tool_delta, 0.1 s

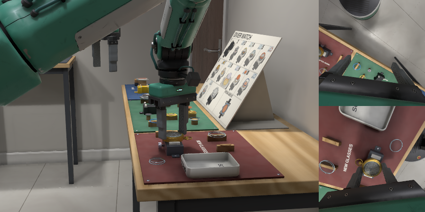R 33 282 923, 1 100 0, -79 1 -61, 52. L -154 146 1119, 0 100 0, -49 0 87, 110. Camera 329, 0 23 97, 100 0 0

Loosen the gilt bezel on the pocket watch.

R500501500500500499490 L500500500500500500500
